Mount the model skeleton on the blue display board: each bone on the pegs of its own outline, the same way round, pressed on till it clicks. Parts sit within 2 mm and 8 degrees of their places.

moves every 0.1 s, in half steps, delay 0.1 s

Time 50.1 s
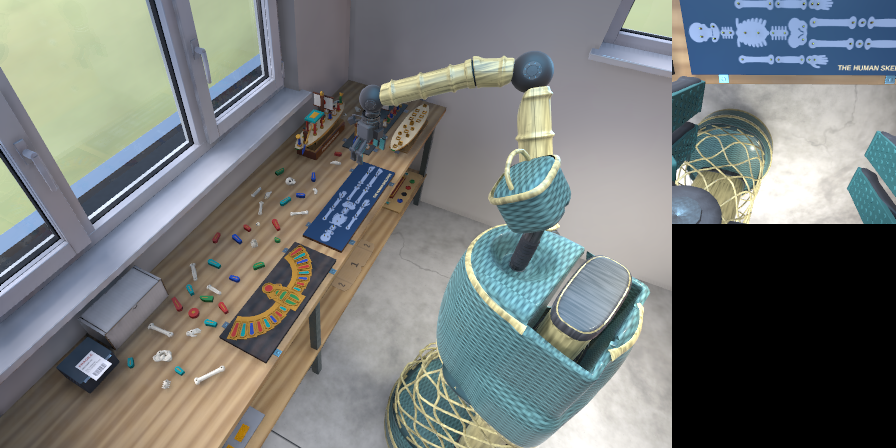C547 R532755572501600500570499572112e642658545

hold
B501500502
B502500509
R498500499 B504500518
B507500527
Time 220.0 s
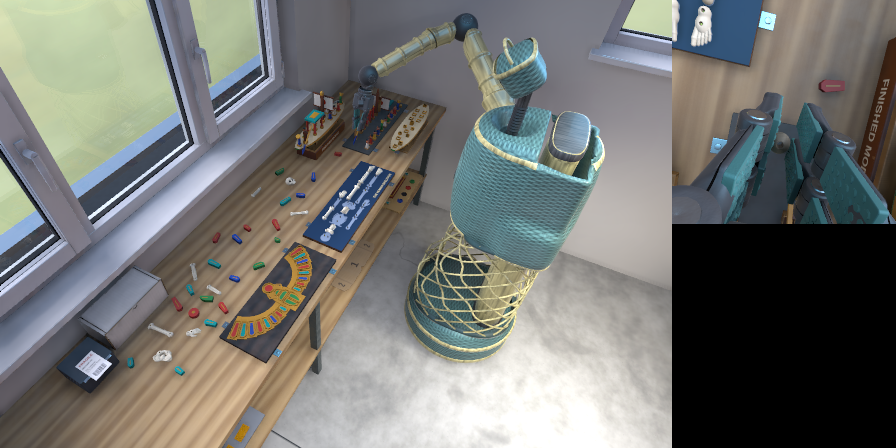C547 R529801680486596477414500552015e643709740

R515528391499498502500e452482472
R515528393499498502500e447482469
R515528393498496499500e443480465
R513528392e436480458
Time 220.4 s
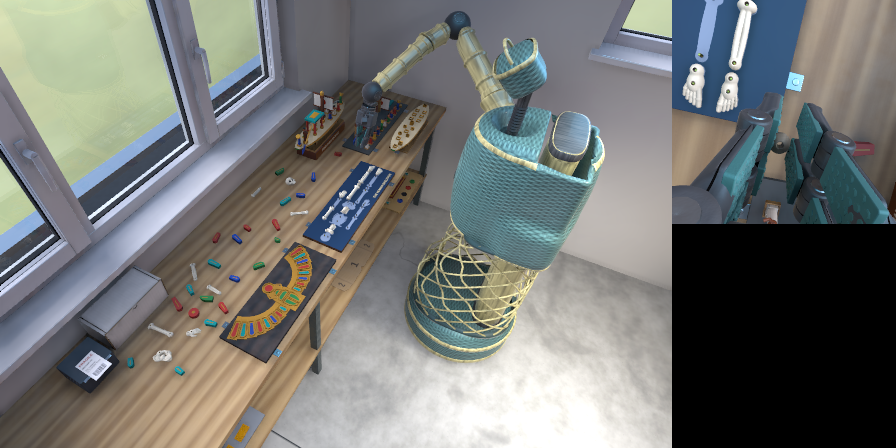C547 R532807657486596477414499550015e633704734

R513528392500498500500e434480453
R515526397
R513524405500498500500
R511522415e443486452
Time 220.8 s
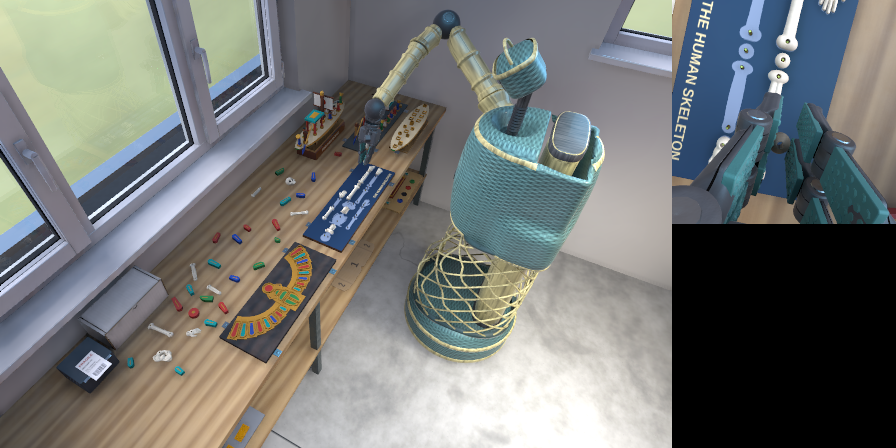C547 R535813634487596477413500549015e618699724

R510520423498498499500
R510518436
R506518447
R505522462499498502500
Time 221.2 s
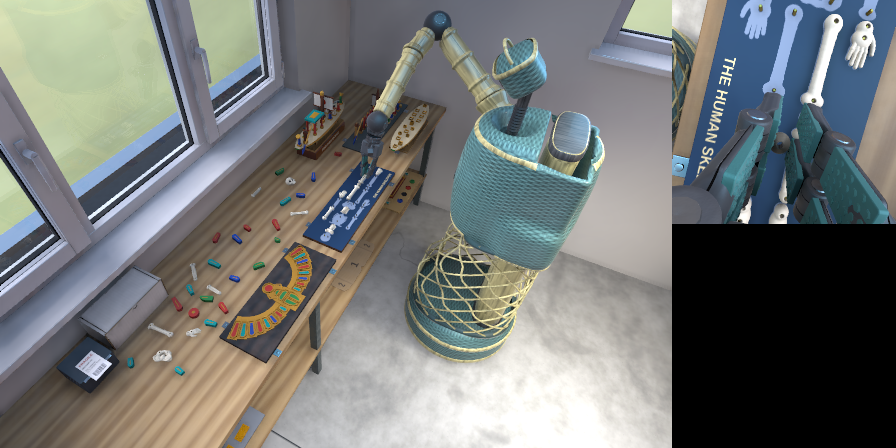C547 R537818619487596476412500548015e606696713

R504526478
R501524490
R501518496e488510498
R501508498
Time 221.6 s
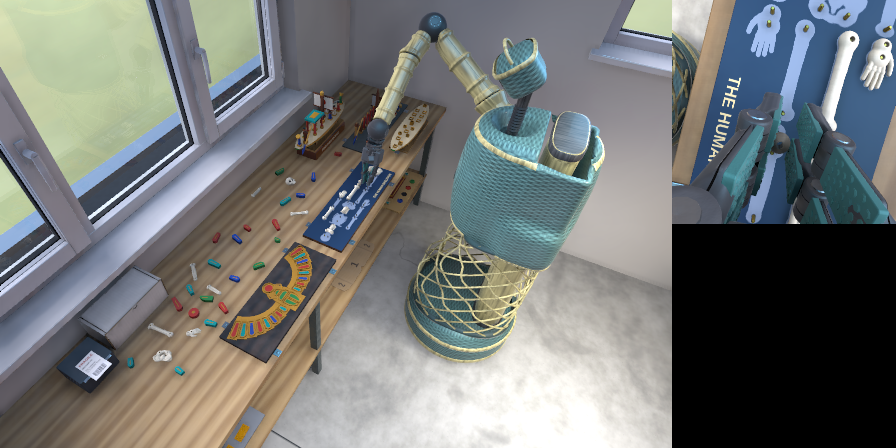C547 R538823614487596476412500547015e601696708

hold
hold
R500510500
R501522498
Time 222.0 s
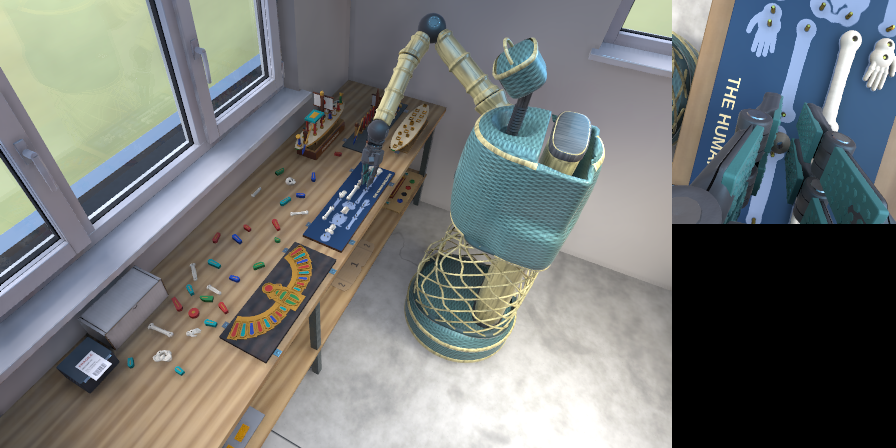C547 R538824614487596476412499547015e600696708

R499524497
R498518499
R500512500
R500510500
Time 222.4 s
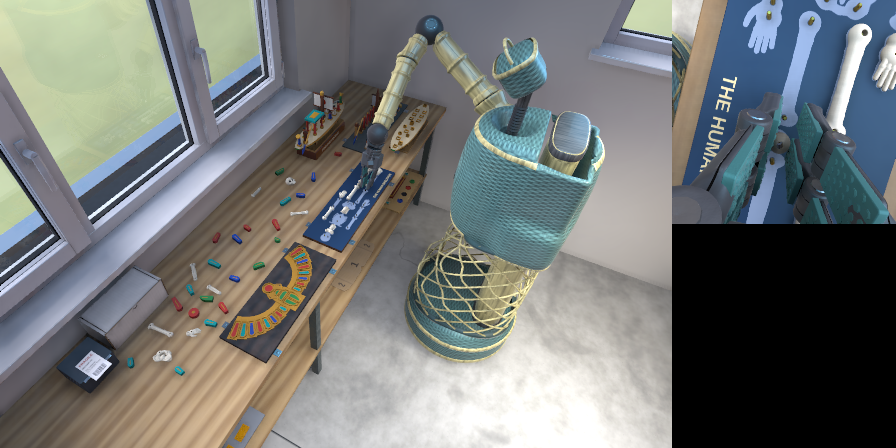C547 R538828614487596476412500547015e597698707

R500508500
R500508500
R500508500
R500506500
